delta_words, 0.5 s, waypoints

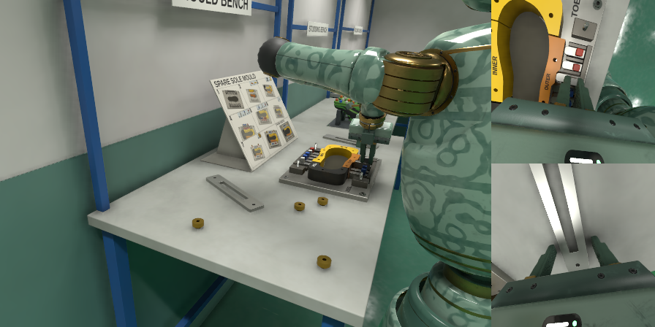R 480 396 1262, 0 100 0, 64 0 77, 67. L 375 344 932, 13 96 23, 89 -1 -46, 12. Base. Camera 409, 1 37 93, 100 -3 0

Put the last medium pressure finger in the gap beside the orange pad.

R right 0 L left 1 down 13 tipaway 0 close 12 B500500500
